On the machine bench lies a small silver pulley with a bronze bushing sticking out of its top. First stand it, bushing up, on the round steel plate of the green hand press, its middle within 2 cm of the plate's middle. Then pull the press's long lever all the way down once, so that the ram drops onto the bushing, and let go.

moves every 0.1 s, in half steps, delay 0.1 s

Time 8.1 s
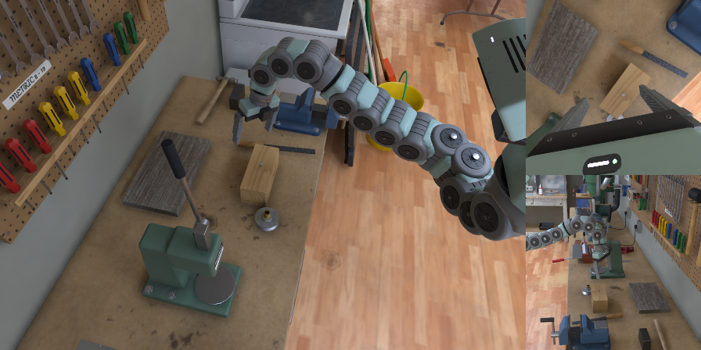C553 R499707449483599504583512555110e560645424

hold
B495502500
B484506500
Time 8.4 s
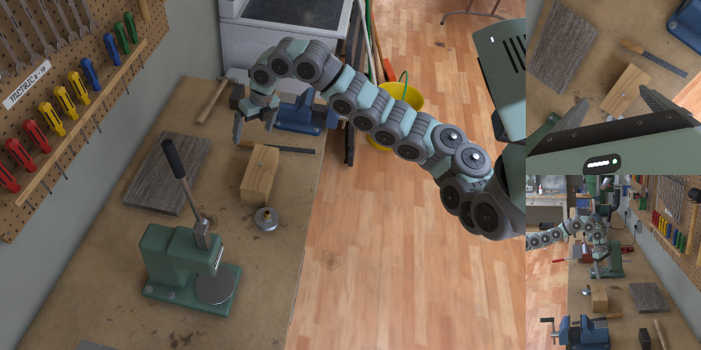C553 R499706449483599504583512555110e560645424

B469512500
B458517500
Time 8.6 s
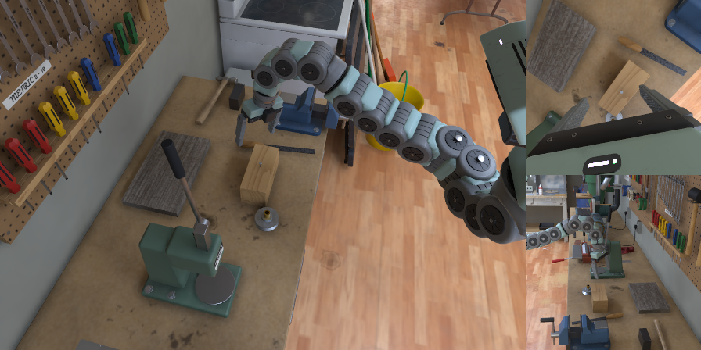C553 R503706446483599504583512555110e562645423

B452519499
B453519499
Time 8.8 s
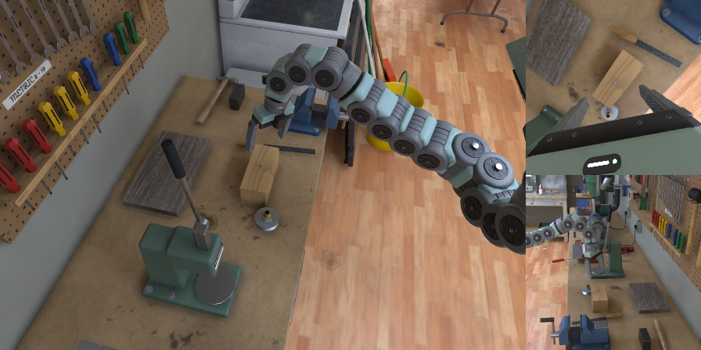C553 R511707440483599504583512555110e570645417

B461516500
B474510500
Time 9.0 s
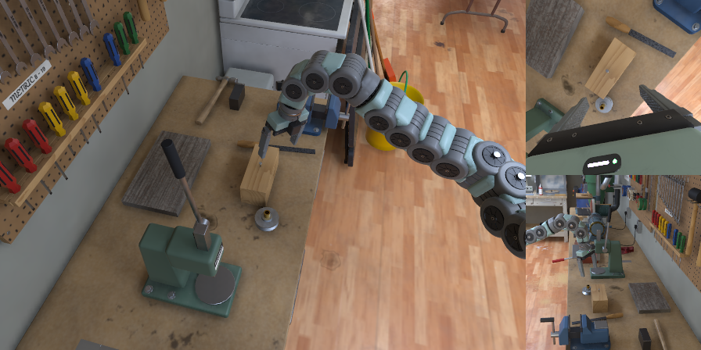C553 R520707433483599504583512555110e579645410

B489504500
hold
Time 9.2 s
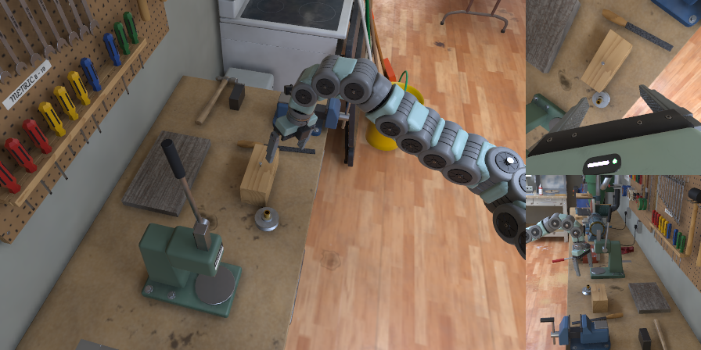C553 R524707430483599504583512555110e585645406

hold
hold
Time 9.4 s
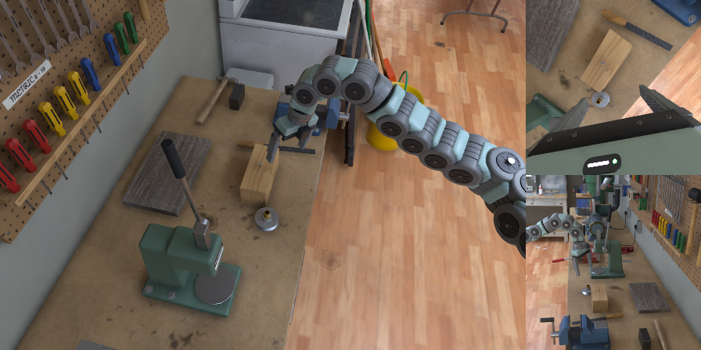C553 R524707430483599504583512555110e585645406

hold
hold
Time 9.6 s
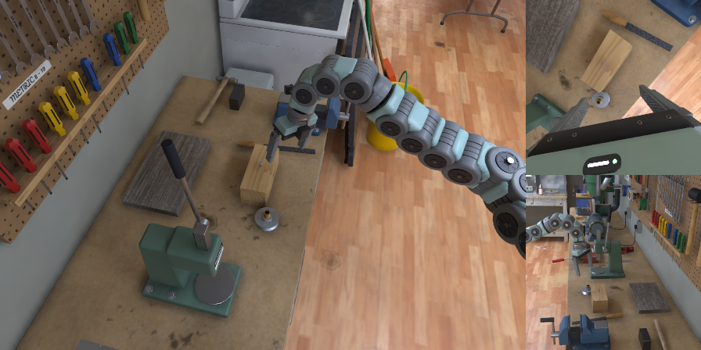C553 R524707430483599504583512555110e585645406

R491508494494516509500e513514506
R481516489488534518500e527522509
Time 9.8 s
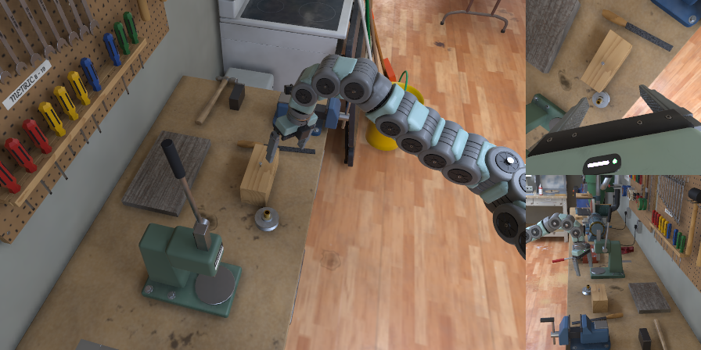C553 R524707430483598504583513554110e585645406

R476528485480550525500
R469530482475558528500
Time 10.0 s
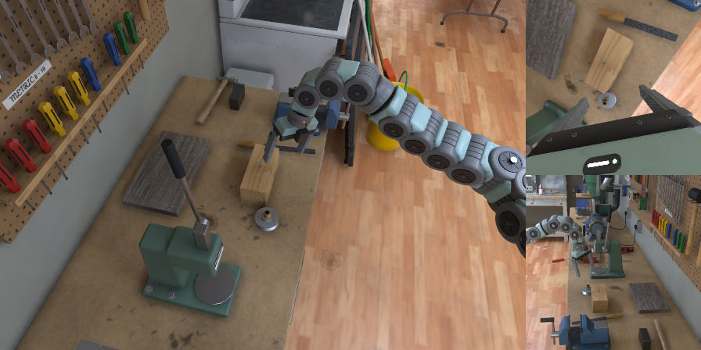C553 R521709429476597501589521540110e587647407

R474528481476554525500e533566500
R477520486480544520500e527554494
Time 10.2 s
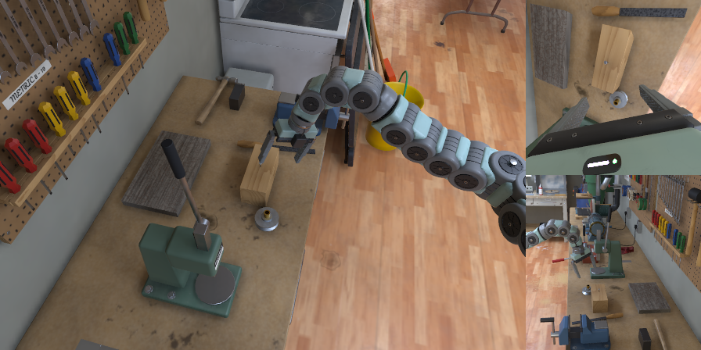C553 R518712427467594498593533518110e591654407

R479514490483538518500e516556485
R482514488483534518500e512560478
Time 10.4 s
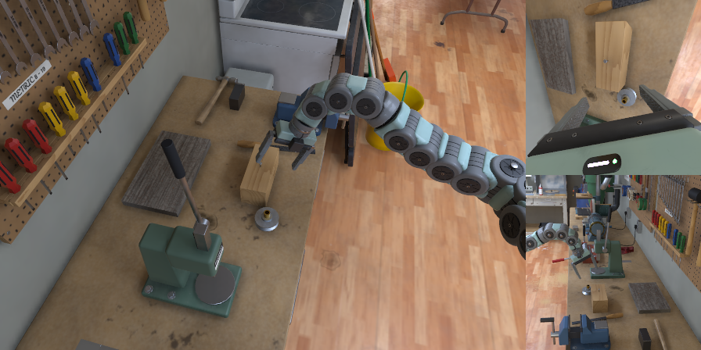C553 R516714425461592498592539502110e593659407

R486514490485530514500e508548476
R492518491486526511500
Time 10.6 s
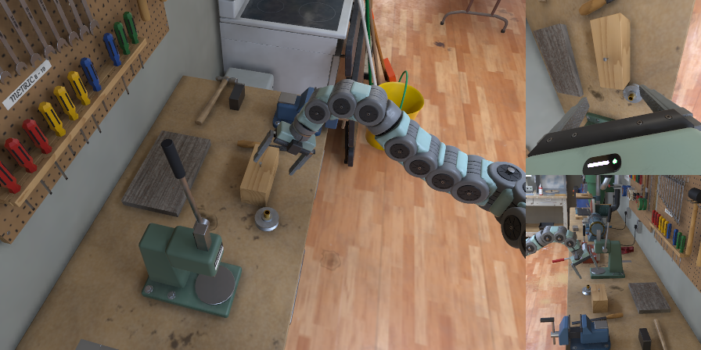C553 R515715424455589497589544488110e594666405

R489512490488526510500e498544471
R491512489488526510500e481556455
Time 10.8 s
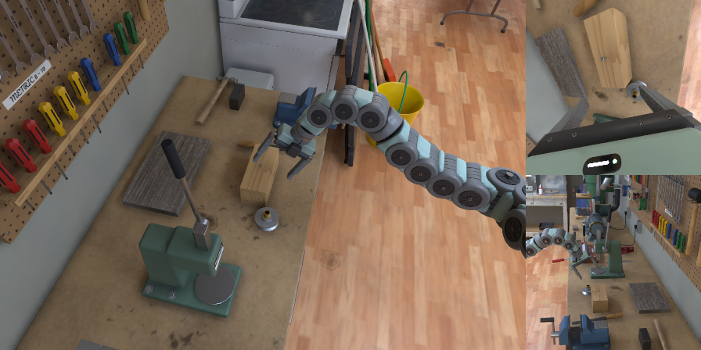C553 R514717423451587497585547477110e595670402

R488512489486528511500e467566438
R489514486484534513500e461562425
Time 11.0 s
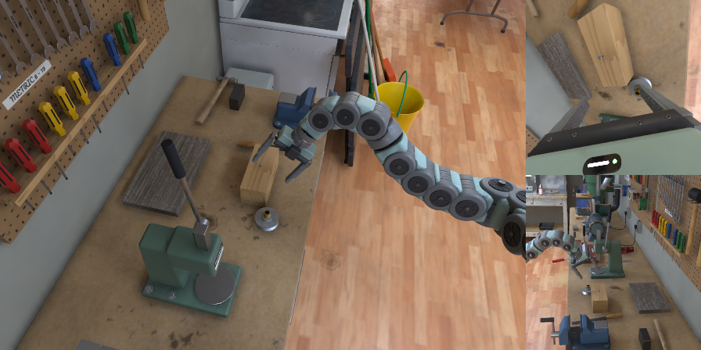C553 R513718422448585498581549467110e594676398

R489518483484538513500e460554416
R489516483483544514500e462546408
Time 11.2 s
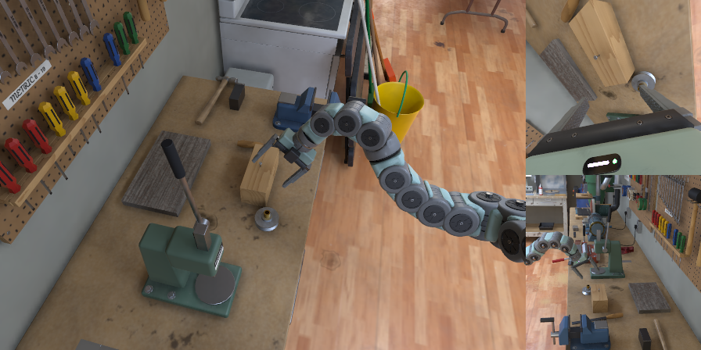C553 R512719421443582500573550454110e590682391

R494522476479554516500e458544387
R498526468475564516500e458542372
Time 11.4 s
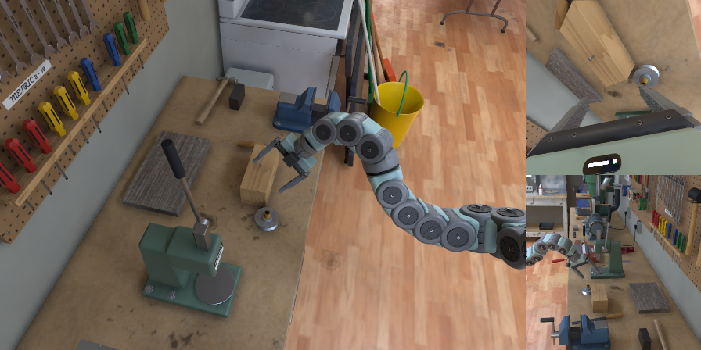C553 R511721419439579504561550439110e587687382

R503530465475564514500e463538376
R504524469479560511500
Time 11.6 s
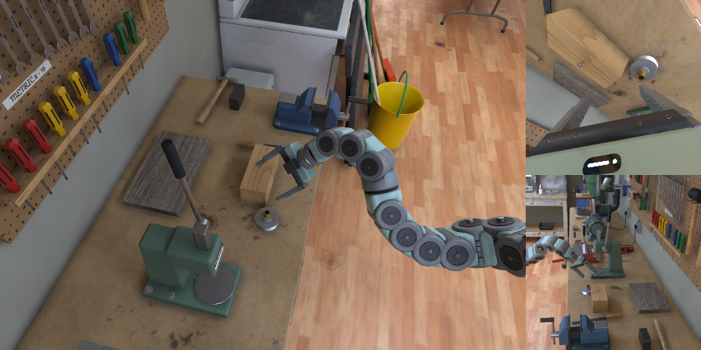C553 R511724416436576510542546422110e583692369

R507522467479560511500
R509524463477564512500
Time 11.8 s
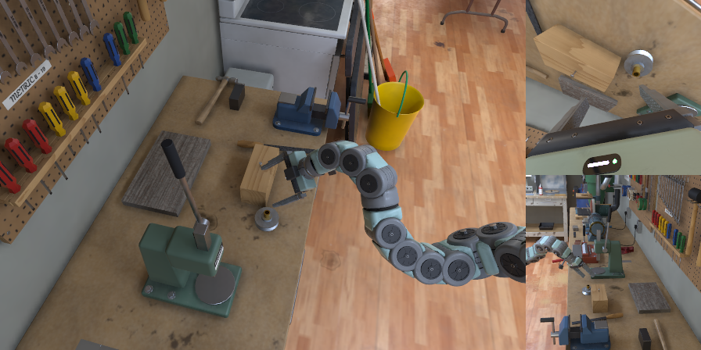C553 R512727412436575518522540411110e580695357

R511528457475566514500
R511526457475568516500
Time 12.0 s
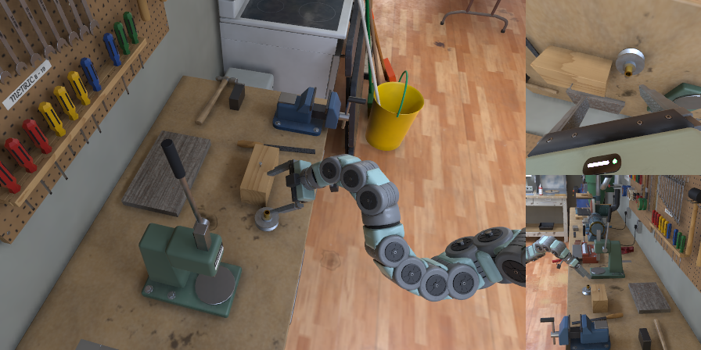C553 R514730408437574525499532405110e579697346

R509530456473568517500
R509534456470566517500
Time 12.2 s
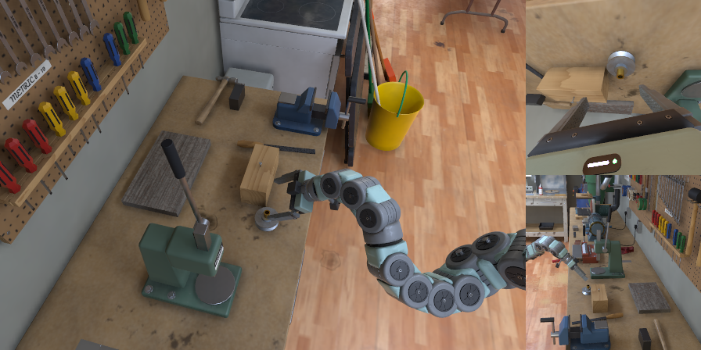C553 R515733404440573533474521406110e579699335

R508530461474556515500
R504522469482542512500e498570478
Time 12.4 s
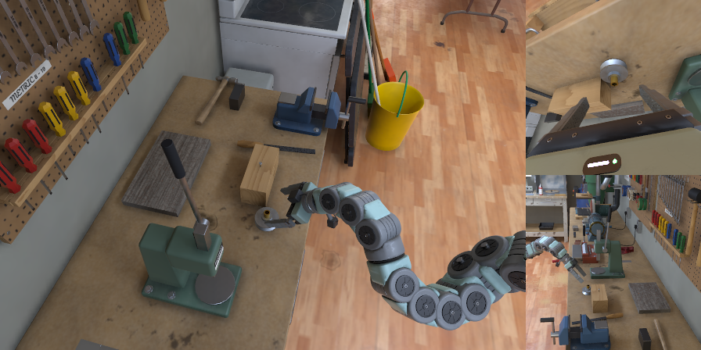C553 R517737400444574538452508413110e580701327

R502514482488526508500
R500502493
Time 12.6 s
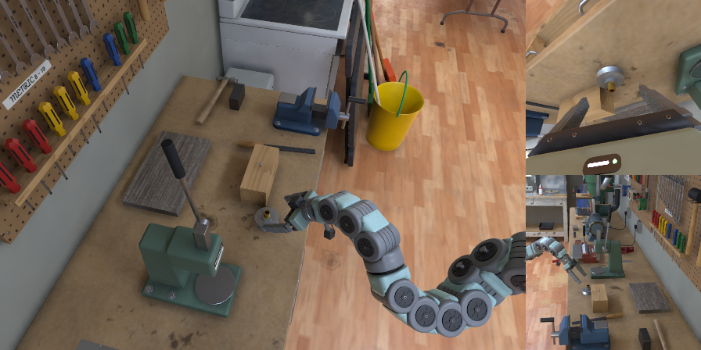C553 R517739397447574540441502419110e580705323

hold
hold
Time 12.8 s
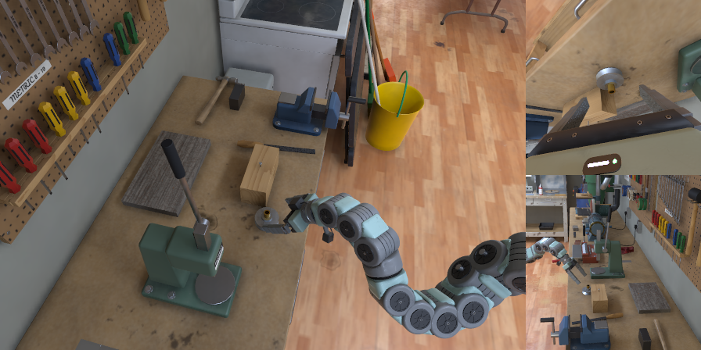C553 R517740396447574541439500421110e580710323

hold
R490520511
R480542520
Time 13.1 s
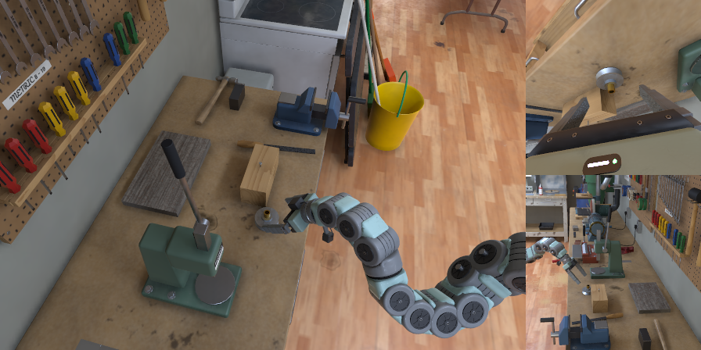C553 R517740396447574541439500421110e580710323

R476554525
R476556522500500500500
